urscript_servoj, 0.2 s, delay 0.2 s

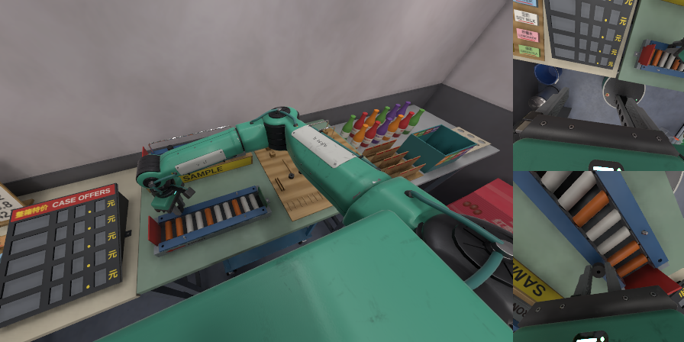R joints 81 2 -99 88 -98 81 -154, 505 121 911, 0 0 -100, -88 48 0, 24. L joints 19 104 -1 132 112 -95 41, 352 414 1173, 0 0 -100, 0 -100 0, 110. Torso joints 689. Base. Head -22 50. Camera 126 -26 1475, 59 -24 -77, -37 -93 0
servoj([1.4196, 0.0312, -1.7293, 1.5312, -1.7165, 1.4064, -2.6835]) # right
rq_move(199) # right
servoj([0.3318, 1.8096, -0.0089, 2.3102, 1.9604, -1.6535, 0.7156]) # left
rq_move(0) # left
set_torso([0.689])
set_base([0.000, 0.000, 0.0000])
set_head([-0.3841, 0.8713])

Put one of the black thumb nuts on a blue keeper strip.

servoj([1.4060, 0.0236, -1.7415, 1.5148, -1.7244, 1.4011, -2.6807]) # right
rq_move(221) # right
servoj([0.3291, 1.8099, -0.0074, 2.3091, 1.9601, -1.6531, 0.7148]) # left
set_head([-0.3829, 0.8714])
